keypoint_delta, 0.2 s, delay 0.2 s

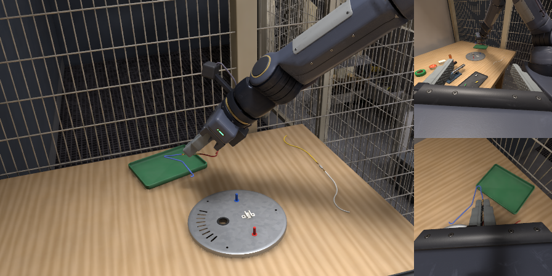R -54 406 700, -70 69 21, 29 0 96, 3. L 485 251 241, -72 7 69, 70 8 71, 110. Camera 505, -3 48 88, 100 6 0

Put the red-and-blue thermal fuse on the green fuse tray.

R443511579498500493493500485 L500500501500500499500499499
